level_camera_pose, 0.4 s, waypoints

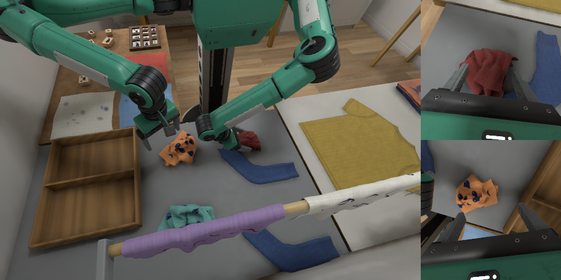R -135 527 336, -1 100 0, -72 0 -69, 101. L 158 677 421, 74 65 19, 24 1 -97, 82. Base. Camera 719, 2 85 52, 100 -3 0
R466632334499600500428500431101 L539669355574565519524501403082 B500500500

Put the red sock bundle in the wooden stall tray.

L537662355568572517523501403089
